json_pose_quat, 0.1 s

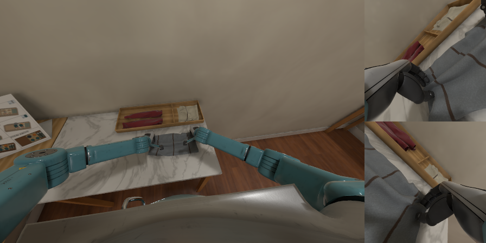R 477 -127 855, 0 0 -100, 100 1 0, 22, tips 16 26 124, 21 64 125, 4 62 125. L 467 125 855, 0 0 -100, -100 0 0, 24, tips 15 -27 124, 21 -67 125, 4 -66 125. Base. Camera 97 -10 1534, 60 -8 -79, -13 -99 0
{"right": {"position": [0.477, -0.127, 0.855], "rotation": [0.000, 0.705, 0.710, -0.002], "gripper": 0.022, "thumb": [0.016, 0.026, 0.124], "index": [0.021, 0.064, 0.125], "middle": [0.004, 0.062, 0.125]}, "left": {"position": [0.467, 0.125, 0.855], "rotation": [0.001, 0.708, -0.706, -0.001], "gripper": 0.024, "thumb": [0.015, -0.027, 0.124], "index": [0.021, -0.067, 0.125], "middle": [0.004, -0.066, 0.125]}, "base": [0.000, 0.000, 0.000]}

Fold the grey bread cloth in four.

{"right": {"position": [0.479, -0.127, 0.854], "gripper": 0.032, "thumb": [0.016, 0.021, 0.124], "index": [0.021, 0.070, 0.125], "middle": [0.004, 0.067, 0.125]}, "left": {"position": [0.469, 0.126, 0.853], "rotation": [0.002, 0.708, -0.706, -0.002], "gripper": 0.039, "thumb": [0.015, -0.019, 0.124], "index": [0.021, -0.074, 0.125], "middle": [0.004, -0.074, 0.126]}}
